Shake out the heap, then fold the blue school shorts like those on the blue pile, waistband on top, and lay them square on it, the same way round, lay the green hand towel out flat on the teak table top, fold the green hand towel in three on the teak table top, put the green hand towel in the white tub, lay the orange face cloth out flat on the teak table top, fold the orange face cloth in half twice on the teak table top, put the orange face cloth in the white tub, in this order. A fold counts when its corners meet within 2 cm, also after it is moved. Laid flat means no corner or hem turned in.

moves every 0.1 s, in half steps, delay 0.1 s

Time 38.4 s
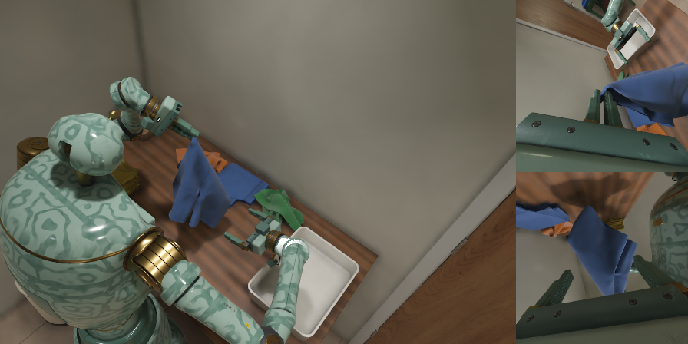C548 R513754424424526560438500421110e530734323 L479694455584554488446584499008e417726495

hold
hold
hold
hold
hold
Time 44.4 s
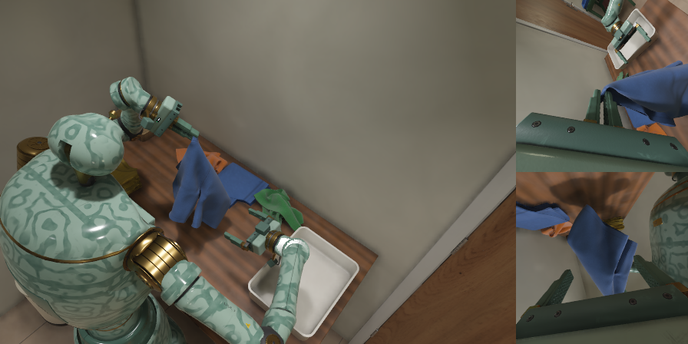C548 R513754424424526560438500421110e530734323 L479694455584554488446584499008e417726495

hold
L498500498504504501500
L496500499510506502500
L494500499513508504500
L492500501513510504500
L492502501515510504500
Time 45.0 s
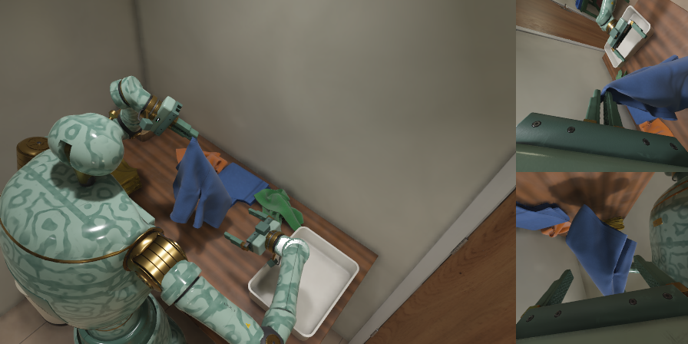C548 R513754424424526560438500421110e530734323 L478694455581557488444582509008e417724496

L492502499517510506500
L492502499517512506500
L492500501517512506500
L492500501519512505500
L492502499519514507500
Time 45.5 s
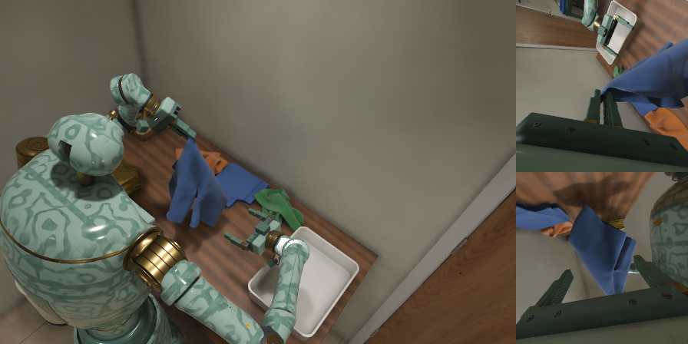C548 R513754424424526560438500421110e530734323 L476695455577563489442576529008e415719498

L490502500519514507500
L490502501521514507500
L492500503523514507500e490472512
L492500501523514507500
L490500501521516507500
